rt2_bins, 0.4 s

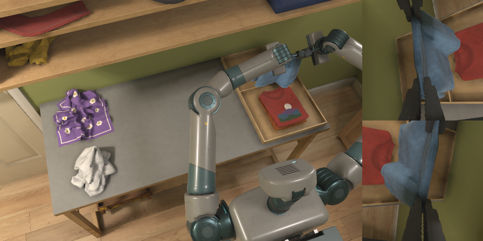R 651 -430 1076, 50 0 -86, 86 0 50, 5. L 652 -289 1075, 47 -31 -83, -87 0 -50, 7. Base. Camera -106 368 2191, 47 -14 -87, -30 -95 -1

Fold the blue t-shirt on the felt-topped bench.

0 113 127 104 134 130 132 247 113 124 104 122 127 124 255 128 128 128
